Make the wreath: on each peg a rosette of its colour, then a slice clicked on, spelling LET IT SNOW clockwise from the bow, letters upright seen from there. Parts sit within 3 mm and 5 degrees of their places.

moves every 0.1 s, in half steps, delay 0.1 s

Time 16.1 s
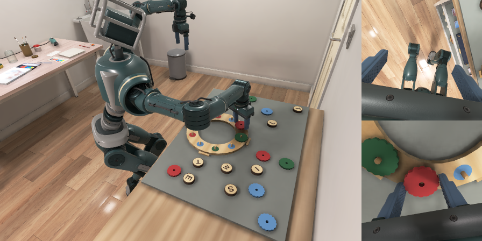C538 R563683462511599507445500584057e508617402 L494621570499600500541500409110e434580612

R500512500
hold
hold
R500500500500500500510
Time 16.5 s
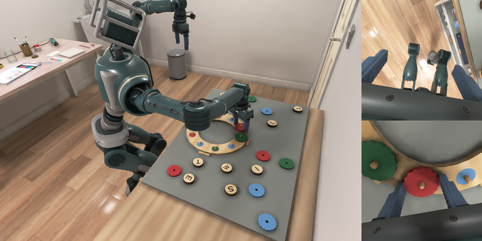C538 R563685462512599507445500584057e509618402 L494621570499600500541500409110e434580612

R500500500500500500507
hold
hold
R500488500
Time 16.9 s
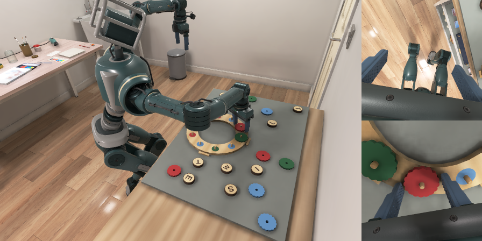C538 R563685462511599507445500584064e508618402 L494621570499600500541500409110e434580612

R500468500
R505456493500502500500e493486495
R516456476500506500500e491488493
R531466450500510500503e488496488
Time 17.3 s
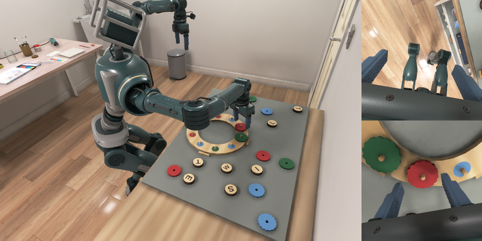C538 R564677460512599507447500585064e507616401 L494621570499600500541500409110e434579612

R550484420500514500500e484504484
R563496398500518500500
R570502389500522500500
R573502385500522500500
